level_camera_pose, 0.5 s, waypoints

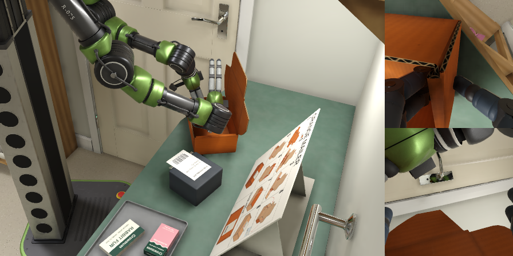R 91 733 1199, 1 -30 96, 0 -96 -30, 126, tips 0 -76 145, 12 74 146, -12 74 147. L 55 870 1221, 36 92 -15, -6 18 98, 4, tips 0 12 143, 12 -9 144, -12 -9 144. Base. Camera 908, 1 62 78, 100 -2 0
R523683550501470596500404470126t500500500i500500500m500500500 L514717555536592485494518598004t500500500i500500500m500500500 B500500500

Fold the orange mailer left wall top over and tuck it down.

R523684555501471596500404471126i500501500 L514718555536592485494518598000t500485494i500514494m500517492
